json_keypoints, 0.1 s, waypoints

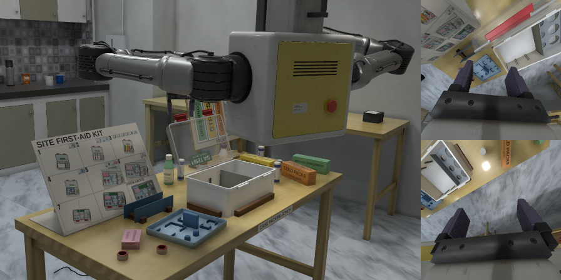R 333 -389 438, 0 0 -100, 0 -100 0, 94. L 442 84 325, 0 0 -100, -40 -92 0, 64. Base. Camera -869 836 588, 81 -54 -23, -55 -83 3
{"right": {"points": [332.9, -388.9, 557.7, 333.0, -331.9, 437.7, 333.1, -445.9, 437.7]}, "left": {"points": [441.4, 83.8, 445.0, 425.0, 45.3, 325.0, 458.6, 121.9, 325.0]}, "base": [0.0, 0.0, 0.000]}

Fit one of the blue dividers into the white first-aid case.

{"right": {"points": [332.9, -388.7, 558.4, 332.9, -331.8, 438.3, 333.0, -445.8, 438.5]}, "left": {"points": [417.9, 122.2, 382.7, 401.2, 98.9, 262.7, 435.1, 145.0, 262.7]}, "base": [0.1, 0.0, 0.000]}
